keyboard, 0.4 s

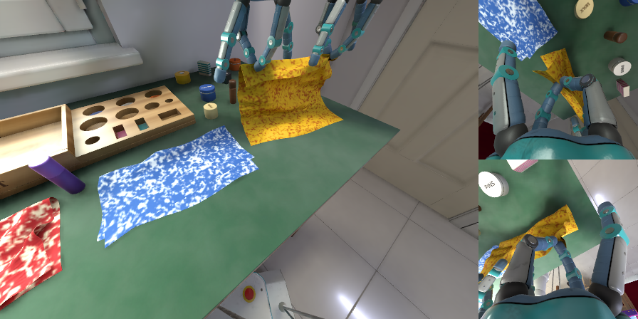R 189 93 371, 1 100 -2, 66 -3 -75, 0, tips 0 -11 121, 76 0 121, 0 0 122, -75 0 122. L 32 90 292, 2 100 -3, -65 4 76, 0, tips 0 12 120, 79 0 121, 0 1 121, -76 0 122. Base. Head -8 48. Camera 1003, 0 74 67, 100 0 0

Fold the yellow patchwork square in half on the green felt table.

R> d7 r40 s5 k1 q2 L> d12 r41 s10 k1 q2 l1
